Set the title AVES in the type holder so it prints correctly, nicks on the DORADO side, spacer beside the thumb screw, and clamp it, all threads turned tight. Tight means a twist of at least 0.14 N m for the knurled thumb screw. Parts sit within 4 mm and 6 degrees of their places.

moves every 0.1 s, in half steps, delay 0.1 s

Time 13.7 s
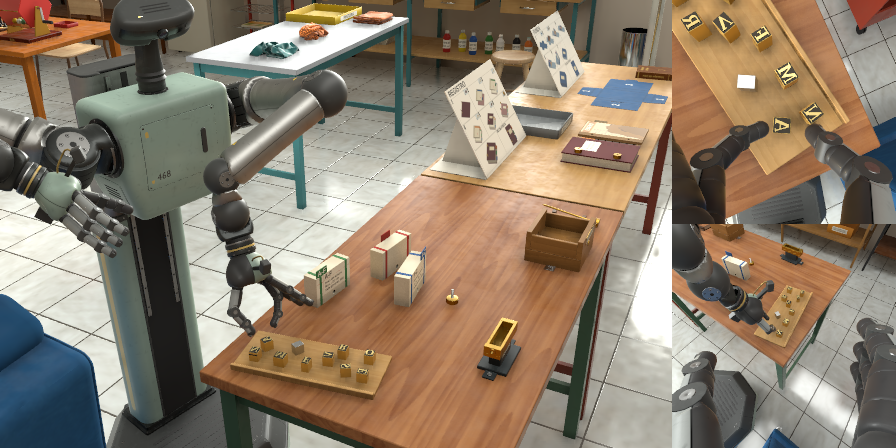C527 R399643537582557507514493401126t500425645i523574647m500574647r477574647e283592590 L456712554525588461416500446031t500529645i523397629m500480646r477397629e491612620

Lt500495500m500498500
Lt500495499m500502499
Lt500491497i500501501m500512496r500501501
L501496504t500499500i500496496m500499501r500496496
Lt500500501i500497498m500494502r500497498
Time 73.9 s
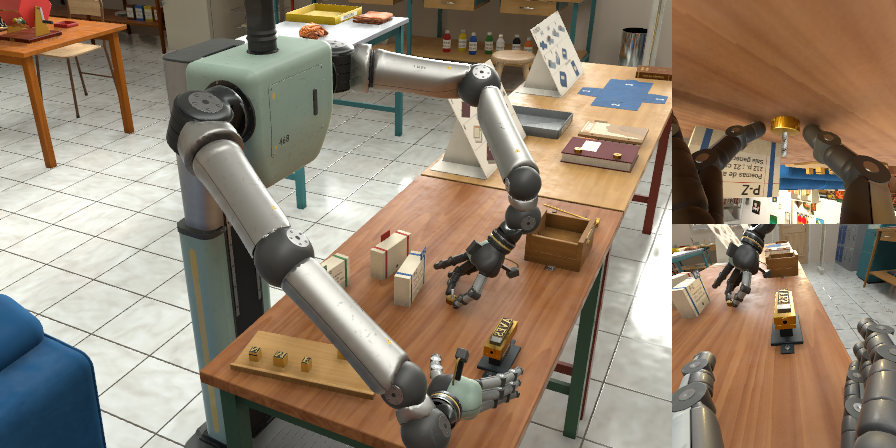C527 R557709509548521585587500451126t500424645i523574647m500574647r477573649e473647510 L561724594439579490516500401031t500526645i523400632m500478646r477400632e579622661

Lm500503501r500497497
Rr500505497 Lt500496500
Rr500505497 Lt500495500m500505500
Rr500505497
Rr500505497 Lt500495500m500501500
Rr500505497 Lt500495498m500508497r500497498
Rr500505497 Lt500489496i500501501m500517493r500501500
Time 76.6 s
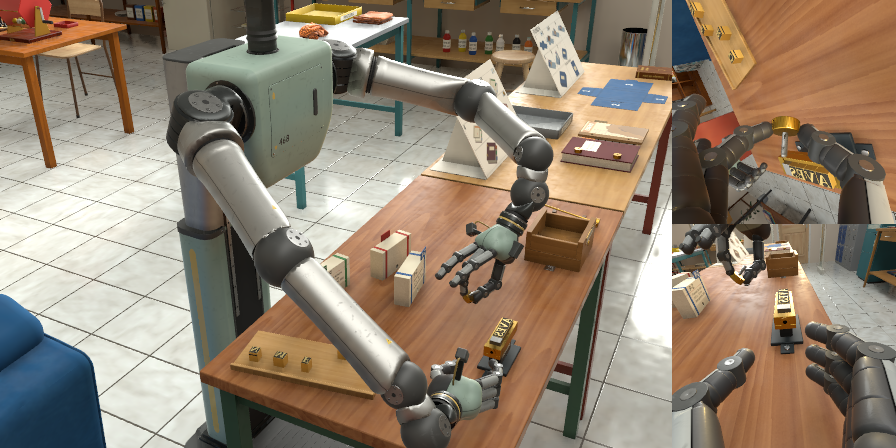C527 R557709509548521585587500451044t500466645i523527647m500527647r477527647e473647509 L563700557447574458559567545022t500522644i523423645m500482646r477422645e576634658

Rt500502500i500499500m500499500r500499500 L502498455528436534500
Rt500505500 L502498453528436536500
Rt500505499i500499500m500498500r500498500 L502500453526438536500
Rt500510498i500496499m500496499r500496499 L500498454525438538500e486522476
Rt500501500i500501500m500501500r500501500 L500498454525438540500
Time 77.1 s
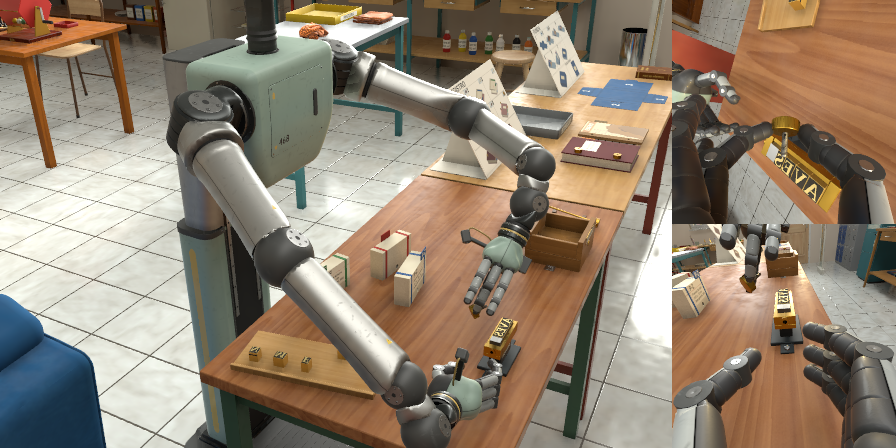C527 R557710509548521585587500451037t500471645i523525647m500525647r477525647e473647509 L564701544452570447498559580022t500522644i523423645m500482646r477423645e573642653

Rt500500501 L500498452524438542500
Rt500498501 L502500455524440544500
L502498455523442545500
L502500455523442547500
L501514457519446544500
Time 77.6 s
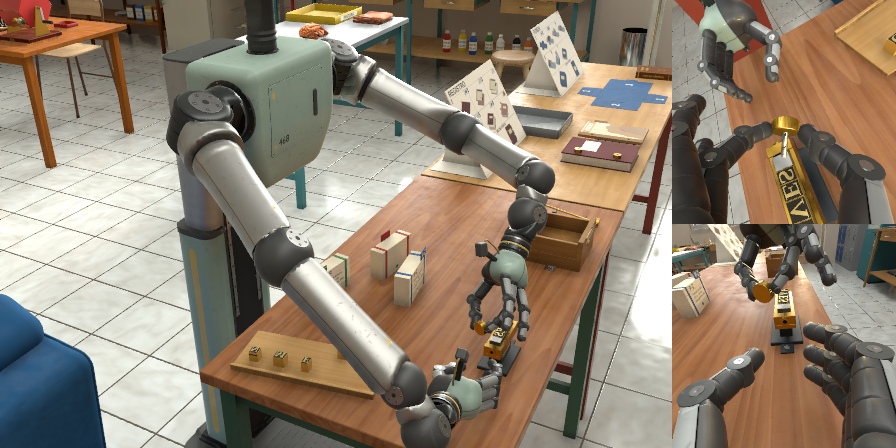C527 R557710509548521585587500451036t500472645i523526647m500526647r477526647e473647509 L564701530457565437434526571022t500522644i523423645m500482646r477423645e567648645

L500534463514454539500
L500546475510468525500
L500548492506486510500
L499534502501496502500
L497514505
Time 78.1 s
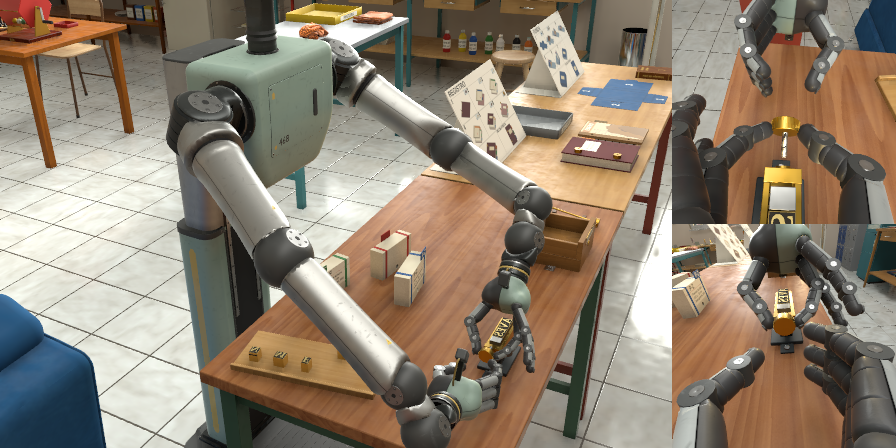C527 R556710509548521585587500451036t500472645i523526647m500526647r477526647e473647509 L564711522461562432413499550022t500522644i523423645m500482646r477423645e561654639

hold
L499496504
hold
L501498504
L501500504
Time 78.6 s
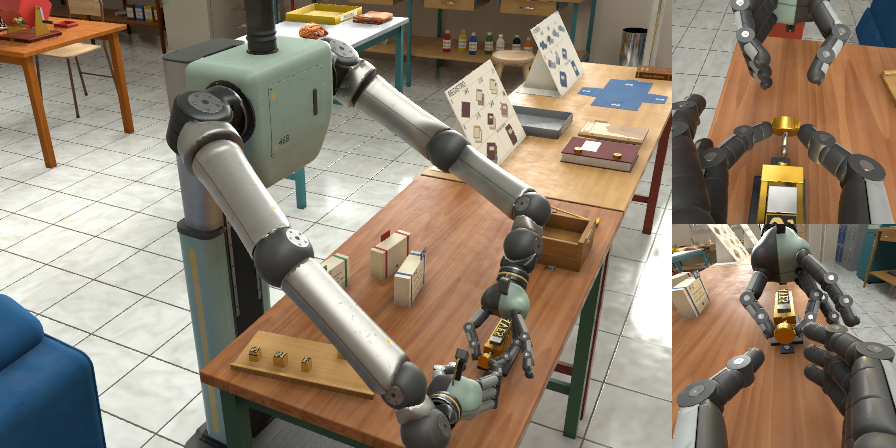C527 R556709509548521585587500451036t500472645i523526647m500526647r477526647e473647509 L565712523461562432413500549022t500522644i523423645m500482646r477423645e561654640

L500500506
hold
L499498504
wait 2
L499496504
L500498506
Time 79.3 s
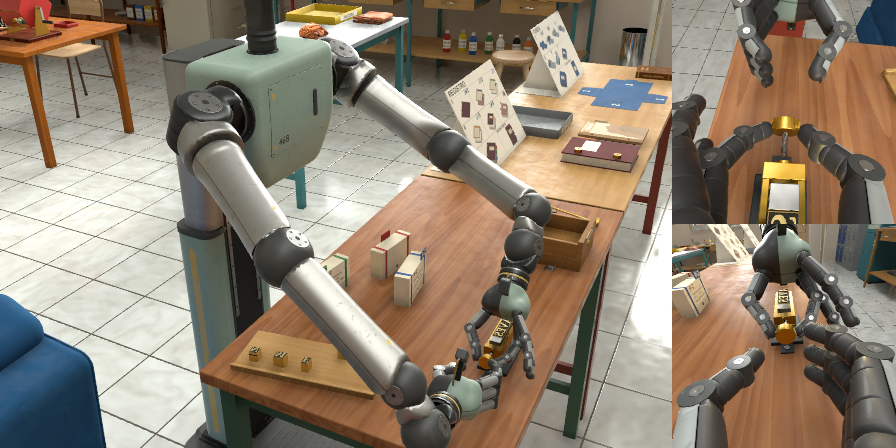C527 R556710509548521585587500451036t500472645i523526647m500526647r477526647e473647509 L565713523461562432413500549022t500522644i523423645m500482646r477423645e561654640

L502498509
L501498511
hold
L500498506
hold
